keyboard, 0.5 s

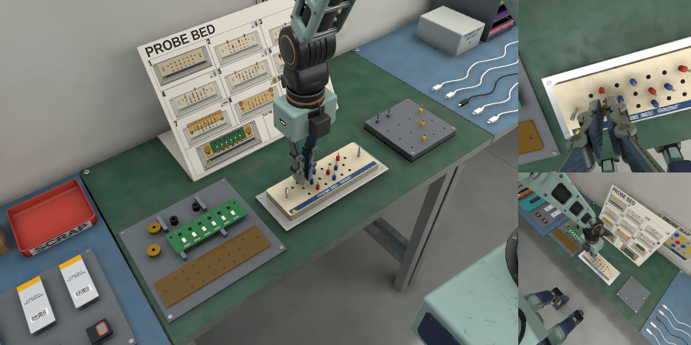R 57 615 581, 0 100 0, 83 0 56, 6. Base. Camera 690, -4 72 69, 100 5 0

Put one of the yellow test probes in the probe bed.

> f12 x6
